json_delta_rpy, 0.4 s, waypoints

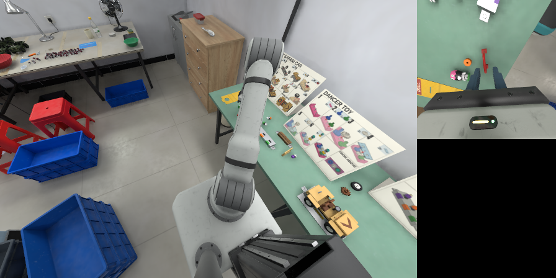R 529 -390 92, 0 -1 -100, -43 90 -1, 29. Base. Camera -12 120 757, 51 -24 -83, -42 -91 0

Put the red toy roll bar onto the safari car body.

{"arm": {"position": {"x": -2.9, "y": -5.8, "z": -34.2}}, "base": {"forward": 0.2, "left": 0.0, "turn_left": 0.0}}
